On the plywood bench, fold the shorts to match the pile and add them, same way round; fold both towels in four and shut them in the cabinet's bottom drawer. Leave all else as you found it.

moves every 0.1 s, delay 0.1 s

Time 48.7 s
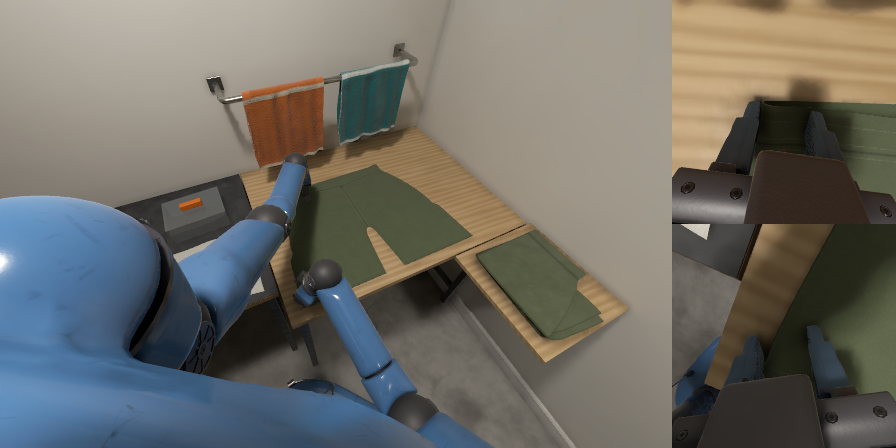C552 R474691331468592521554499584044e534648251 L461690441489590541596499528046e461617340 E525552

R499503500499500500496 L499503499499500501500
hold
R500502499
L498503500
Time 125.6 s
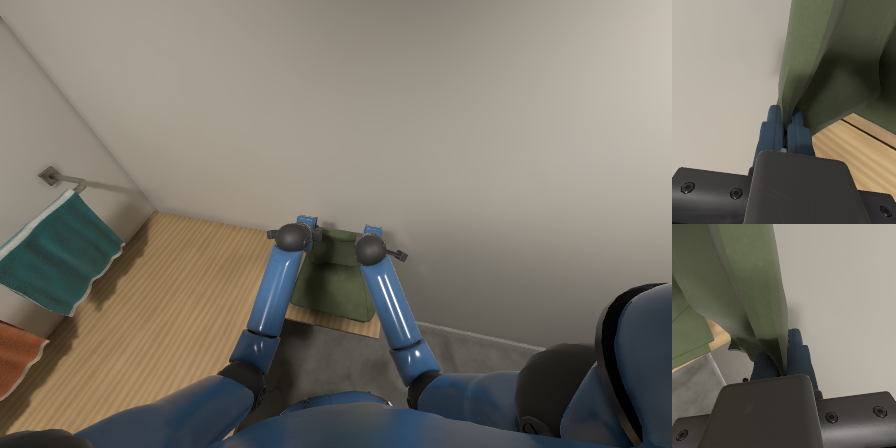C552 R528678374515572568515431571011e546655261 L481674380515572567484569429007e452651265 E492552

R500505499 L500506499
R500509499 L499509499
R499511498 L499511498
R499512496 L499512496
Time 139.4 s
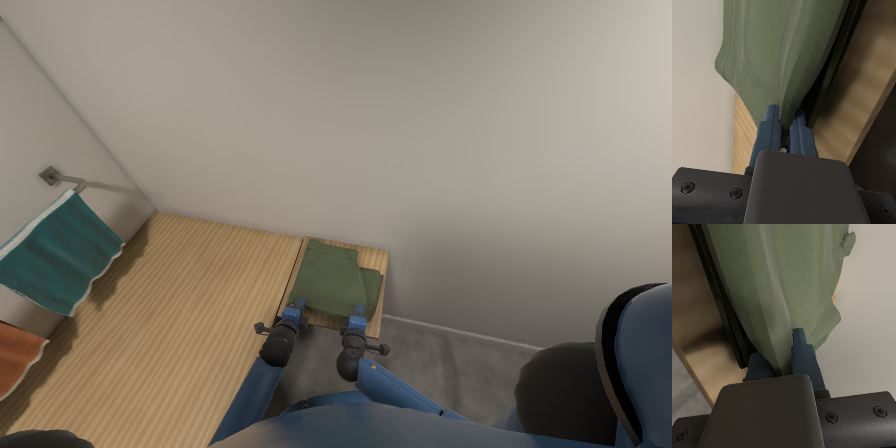C552 R519718329517556581512417555025e567653238 L471714335518557581488582445018e437654216 E492552

R499498499 L500498499
R500498499 L500498499
R500498499 L500498499
R500498497 L499498497
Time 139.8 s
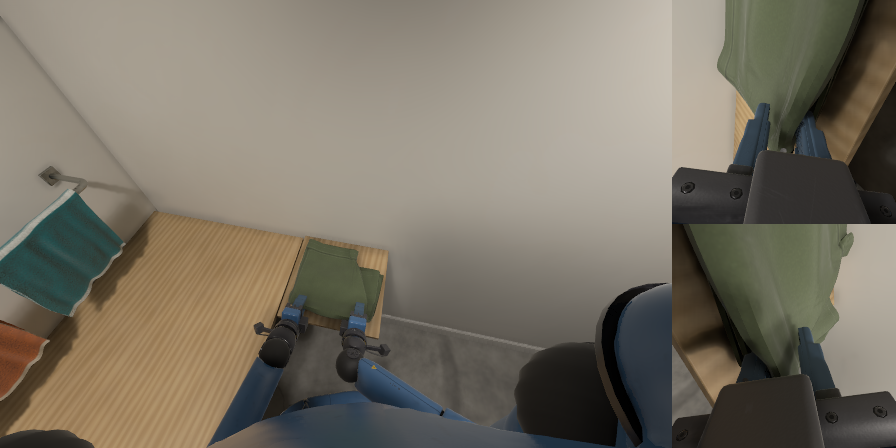C552 R518717329517556581512417555028e568653238 L471713334518556581488583445028e437653216 E492552

R499499494 L499499495
R498498491499500500500 L498498491499500500500
R498496489498500500500 L498496489498500501500
R497495487497500501500 L497494488498500501500
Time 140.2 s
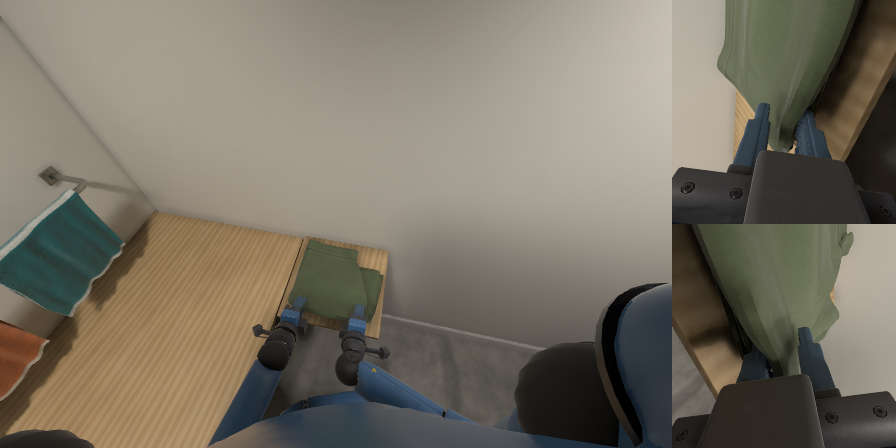C552 R518716326517557580512418556028e569653238 L471713332518557580488582444028e436653213 E492552

R497495487497500501500 L497494488498500500500
R498493489498500501500 L498493489497500500500
R498493491498500500500 L498492491497500501500
R498492495497500500500 L498492494498500501500
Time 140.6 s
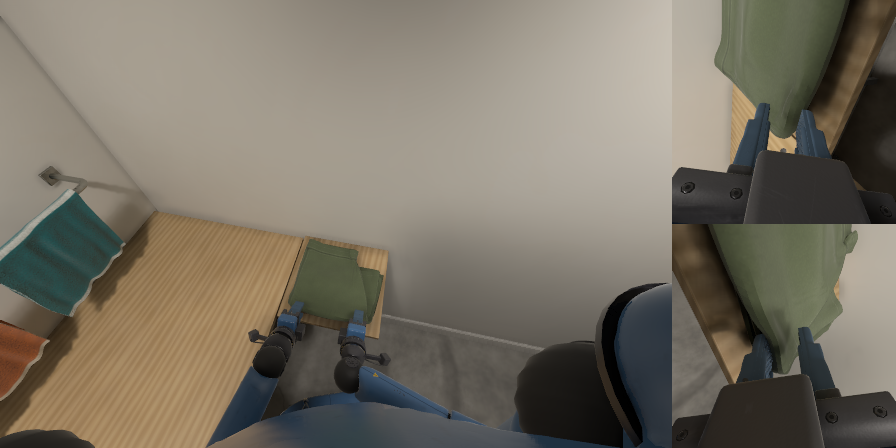C552 R517713321517560578513420559028e573652238 L470710327517560578488580441028e434651209 E492552

R499491498497500501500 L499491495498499500500
R499491499498499501500 L498490496497499500500
R499490498498499500500 L498489497498499501500
R499488499498499500500 L498488497498499501500
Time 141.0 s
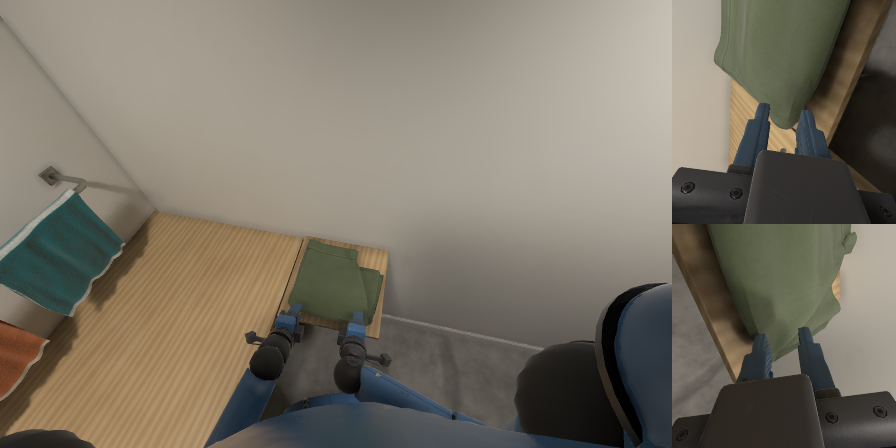C552 R516710319515563576513423562028e574652237 L469706324516563576487577438028e433651206 E492552

R498488499498499500500 L498487498498499500500
R498488500498499500500 L498488499498499500500
R498488500498499501500 L498489499498499500500
R499491500 L499491500498499500500
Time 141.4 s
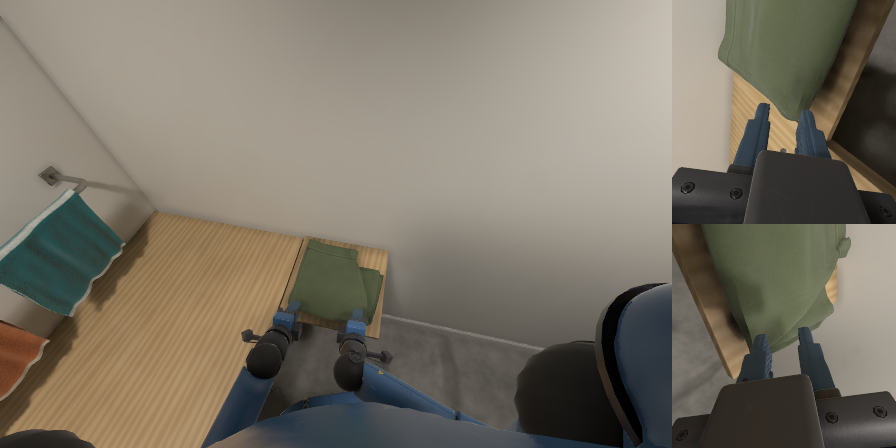C552 R515704319514566574512425565028e575651236 L468701323514566574488575435028e433650205 E492552

R499494500499499500500 L499494500
L500497500
hold
hold
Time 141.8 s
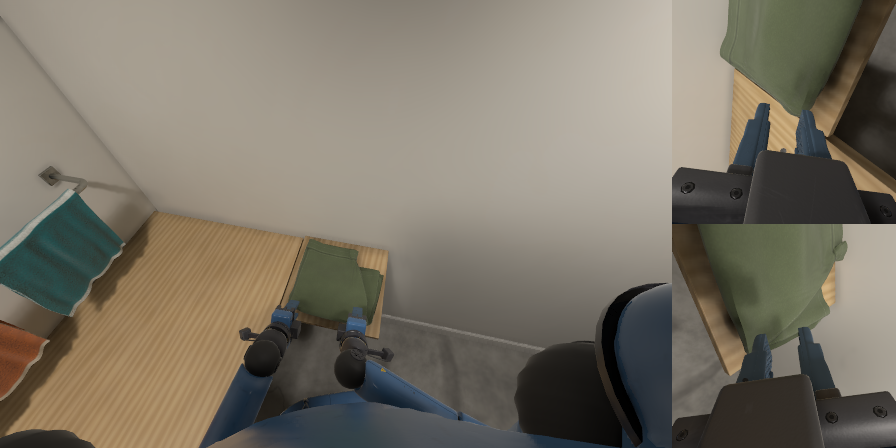C552 R515702319513567573512426566028e575651236 L467698323514567573488574434028e433650205 E492552

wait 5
B501500502
B502499508
B504497516
L500500501 B505495524
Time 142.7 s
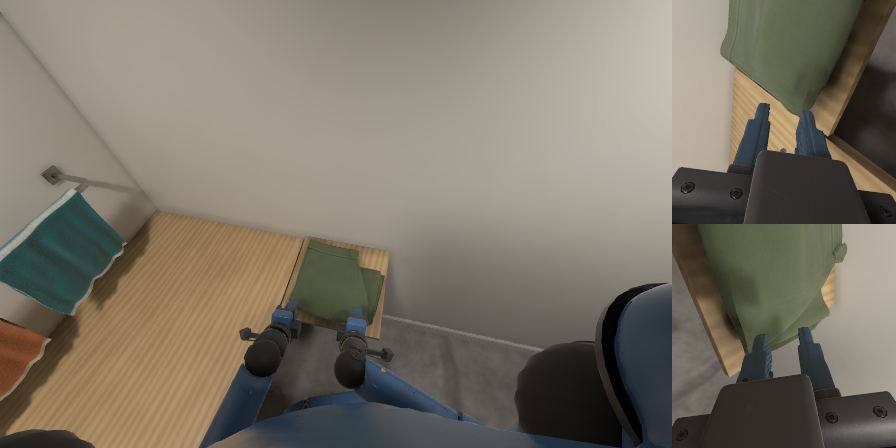C552 R515702319513567573512426566028e575651236 L468698323514567573488574434028e433650206 E492552

B507494532
B509493540
B511492546
B513491553
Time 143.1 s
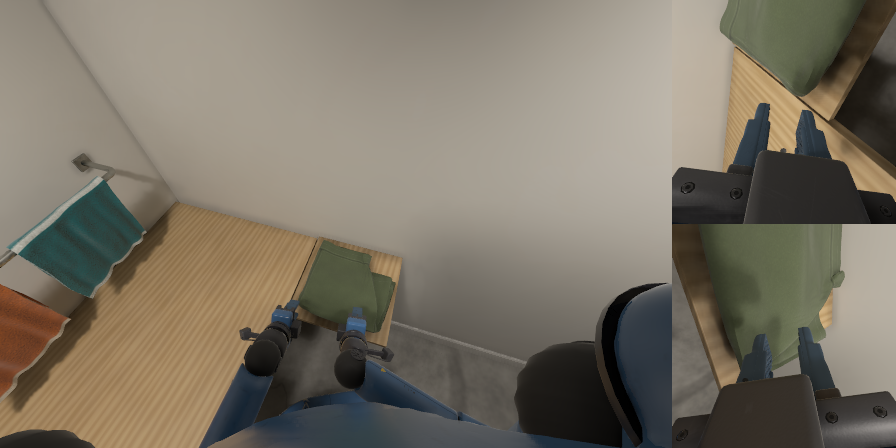C552 R515702319513567573512426566028e575651236 L467698324514567573488574434028e433650206 E492552

B514490559
B515489564
B516489569
B517488573
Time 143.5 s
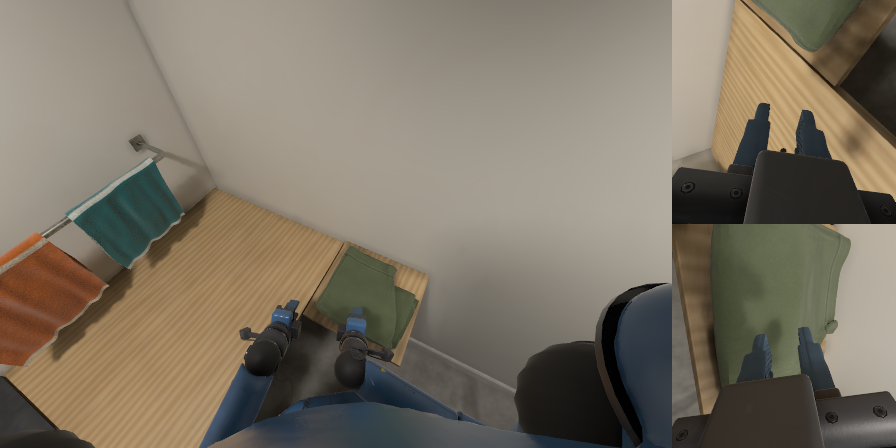C552 R515702319513567573512426566028e575651236 L468698323514567573488574434028e433650206 E492552

B518487576
B518487578
B519487579
B519487580
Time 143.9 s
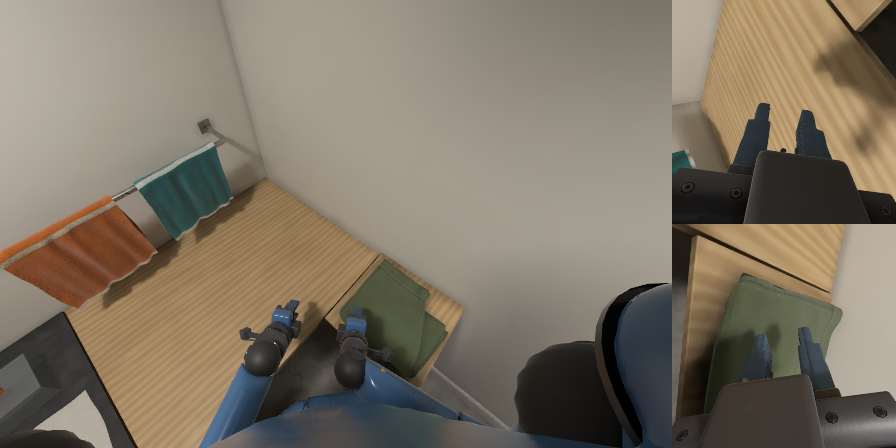C552 R515702319513567573512426566028e575651236 L467698323514567573488574434028e433650206 E492552

B519487580
B518487579
B518487577
B518487574
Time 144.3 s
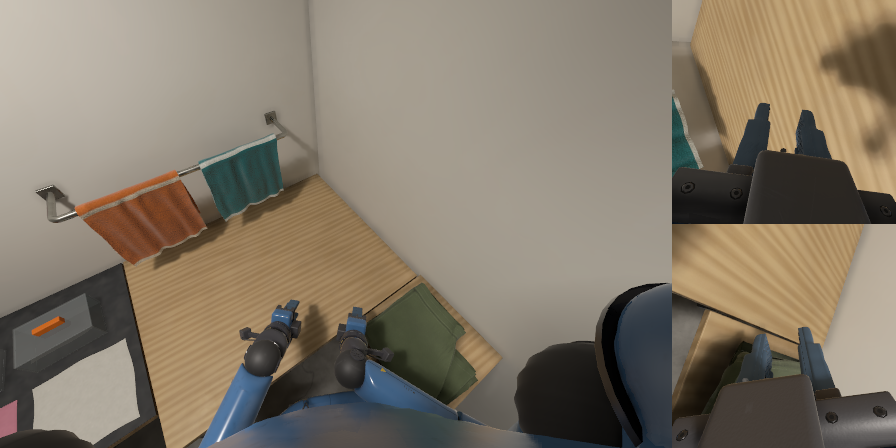C552 R515702319513567573512426566028e575651236 L468698323514567573488574434028e433650205 E492552

B517488570
B515489566
B514490561
B513491555
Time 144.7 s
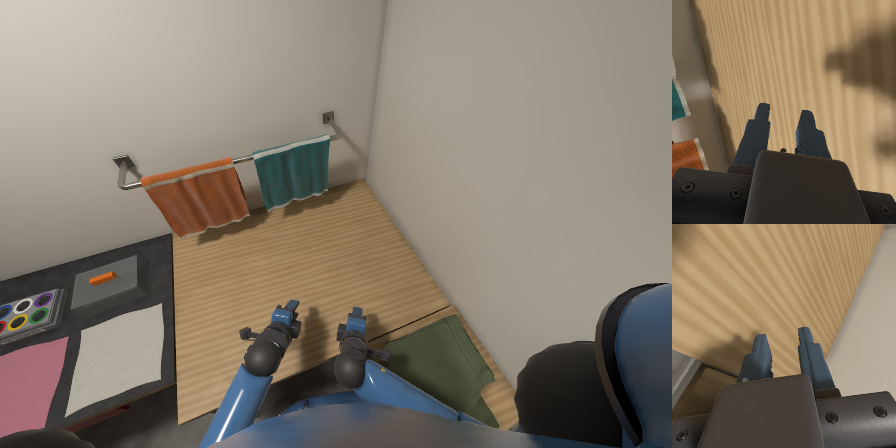C552 R515702319513567573512426566028e575651236 L467698323514567573488574434028e433650205 E492552

B511492549
B509493542
B508494534
B506495527
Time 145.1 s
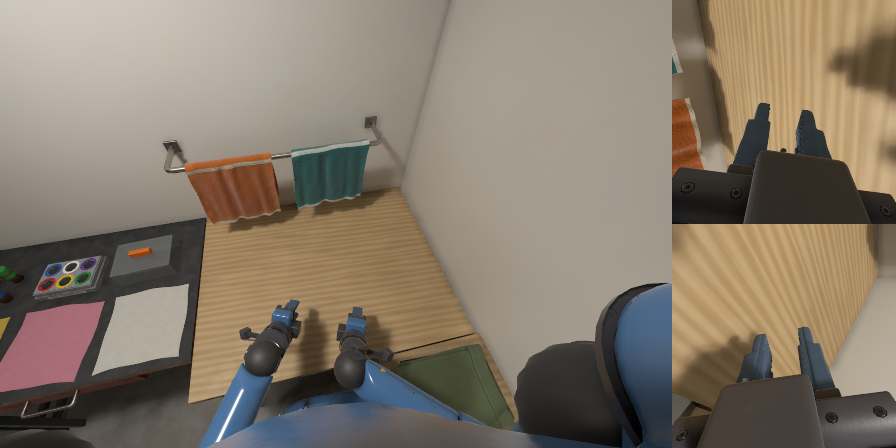C552 R515702319513567573512426566028e575651236 L468698323514567573488574434028e433650205 E492552

B504496519
B502498510
hold
hold
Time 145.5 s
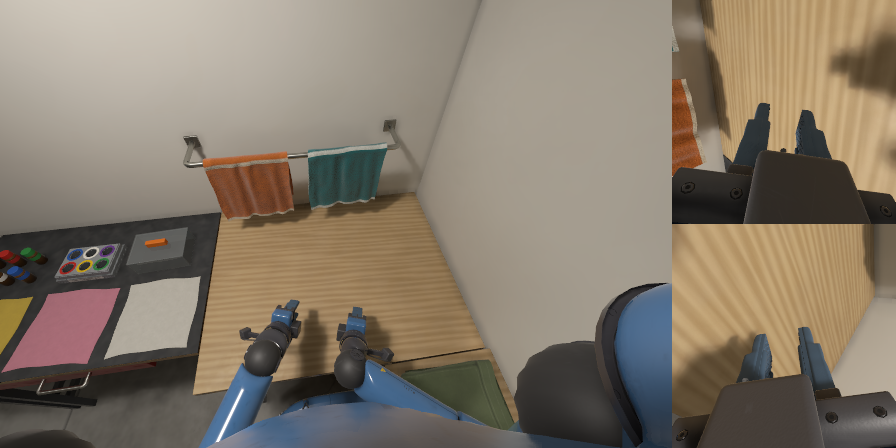C552 R515702319513567573512426566028e575651235 L468698323514567573488574434028e433650205 E492552

hold
E508488
E522468
E532452
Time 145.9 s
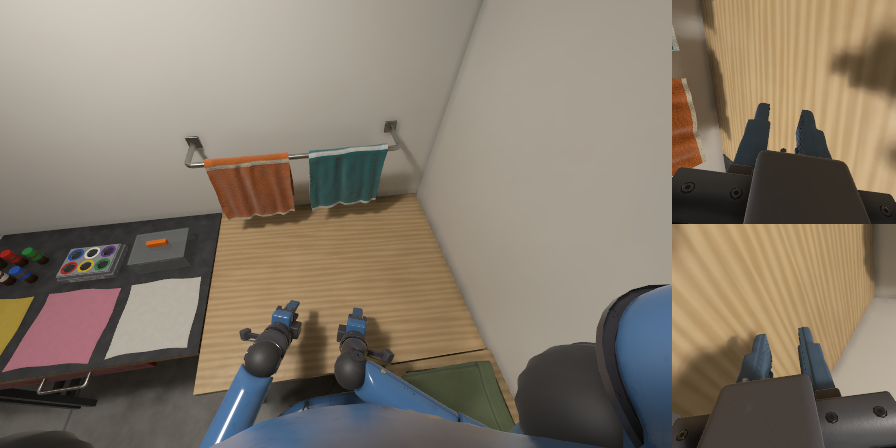C552 R516702319514567573512426566028e576651235 L468698324514567573488574434028e433650206 E492551

E531454
hold
hold
hold
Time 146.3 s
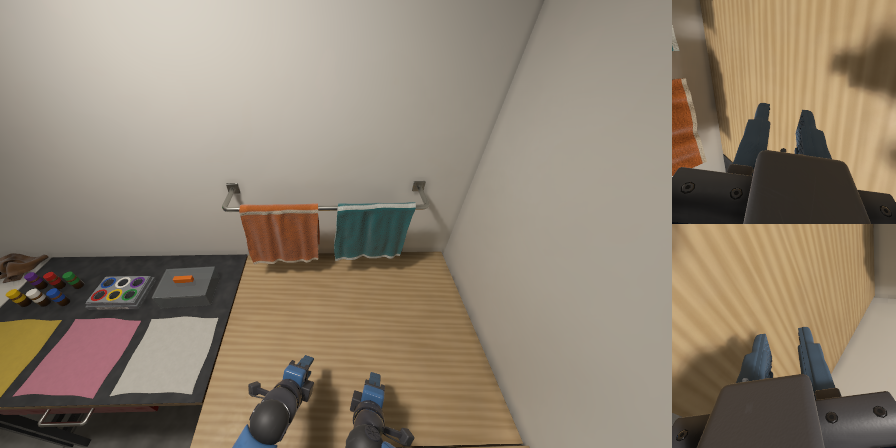C541 R526706314522567571520426564028e575655224 L480702325523567570480574436028e430654212 E499541

hold
hold
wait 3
R500499500 L500499500
Re500505500 Le500505499
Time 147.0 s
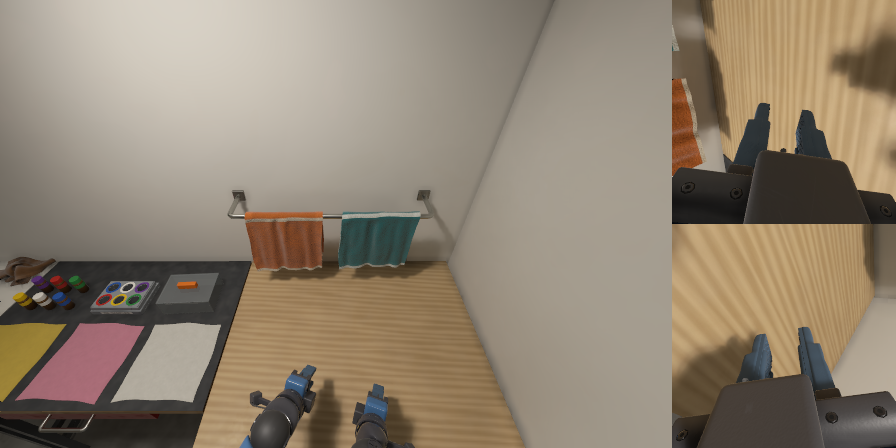C540 R527706314523567570521426564028e575656223 L481702325524567570479574436028e430654213 E500540

Re501509499 Le500509499
Re501512499 Le500512499
Re501513499 Le500513499
R500499500e501515500 Le500515499
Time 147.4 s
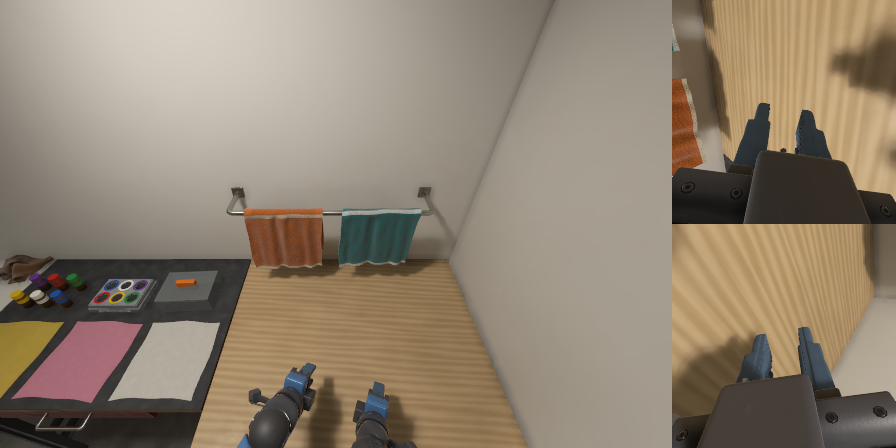C540 R527701314523567570521426564028e576655222 L481698325524567570479574436028e430654213 E500540

Re501517500 L500499500e500517500
Re500518500 Le500518500
Re500519500 L500499500e500519501
R500499500e499520501 Le501520501
